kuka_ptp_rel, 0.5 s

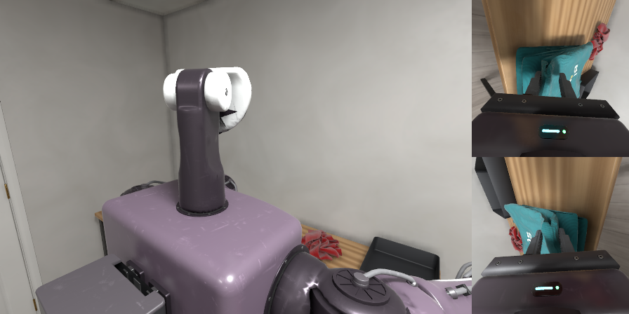R joints 84 35 -142 115 2 -65 36, 461 -135 80, 74 2 -67, -67 -2 -74, 33. L joints 83 11 -132 107 -56 -66 99, 454 65 81, 74 2 -67, 67 2 74, 36. Torso joints 825. Base. Camera -179 -269 779, 74 63 -24, 65 -76 0

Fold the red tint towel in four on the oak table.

R: PTP_REL {A1 -0.38, A2 2.40, A3 0.38, A4 3.40, A5 3.24, A6 -2.01, A7 -4.72}
R: GRIP(35.8)
L: PTP_REL {A1 -2.07, A2 2.13, A3 3.93, A4 2.70, A5 -7.00, A6 -2.67, A7 3.00}
